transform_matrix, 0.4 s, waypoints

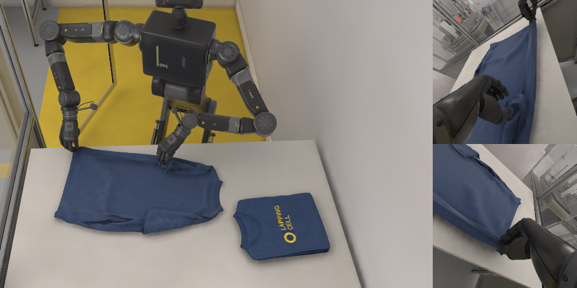R 386 -345 852, 3 1 -100, 96 29 3, 0, tips 14 42 124, 23 53 126, 2 52 126, -13 47 121, -27 49 110. L 331 54 872, 2 -1 -100, -75 66 -2, 28, tips 15 -26 124, 21 -68 126, 4 -69 125, -12 -69 122, -28 -70 109. Base. Camera 1545 453 2465, -64 -10 -76, -24 97 8
right matrix: -0.291 0.956 0.032 0.386 0.957 0.291 0.009 -0.345 -0.001 0.033 -0.999 0.852; gripper: 0.000; thumb: 0.014 0.042 0.124; index: 0.023 0.053 0.126; middle: 0.002 0.052 0.126; ring: -0.013 0.047 0.121; little: -0.027 0.049 0.110
left matrix: -0.655 -0.755 0.021 0.331 -0.755 0.655 -0.012 0.054 -0.005 -0.023 -1.000 0.872; gripper: 0.028; thumb: 0.015 -0.026 0.124; index: 0.021 -0.068 0.126; middle: 0.004 -0.069 0.125; ring: -0.012 -0.069 0.122; little: -0.028 -0.070 0.109
base: 0.000 0.000 0.000

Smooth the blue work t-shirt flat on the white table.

right matrix: -0.291 0.956 0.031 0.386 0.957 0.290 0.009 -0.345 -0.001 0.033 -0.999 0.852; thumb: 0.019 0.076 0.106; index: 0.019 0.033 0.117; middle: 0.004 0.041 0.121; ring: -0.012 0.047 0.122
left matrix: -0.655 -0.755 0.018 0.349 -0.755 0.655 -0.011 0.073 -0.004 -0.021 -1.000 0.890; little: -0.028 -0.071 0.109
